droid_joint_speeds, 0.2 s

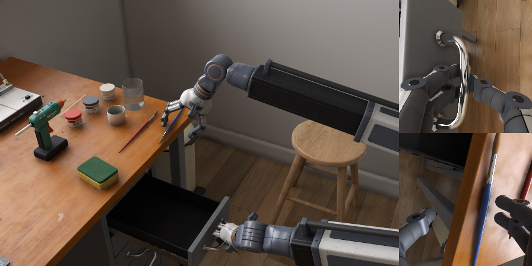R joints -3 99 273 9 -70 -18, 851 -92 750, 47 17 -87, 81 29 50, 73, tips 0 -46 146, 12 44 147, -12 44 147. L joints 1 73 32 36 -45 -28, 610 80 546, 52 -41 -75, -82 1 -57, 0, tips 0 6 143, 12 -10 147, -12 0 143. Torso joints 351. Camera 246 863 1570, 39 -70 -60, -88 -48 -2

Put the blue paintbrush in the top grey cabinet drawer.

[-0.01, -0.02, -0.003, 0.00, 0.03, 0.00, 0.41, 0.000, 0.000, 0.000, 0.000, 0.000, 0.000, 0.000, 0.000, 0.000, 0.00, 0.00, 0.000, 0.00, 0.00, 0.00, 1.00, 0.000, 0.000, 0.000, 0.000, 0.000, 0.000, 0.000, 0.000, 0.000, 0.000]
